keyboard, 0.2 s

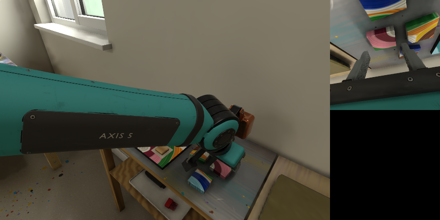R 166 404 349, 37 87 33, -68 0 74, 66. Camera 448, 0 55 83, 100 0 0

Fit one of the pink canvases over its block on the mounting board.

> d1 f15
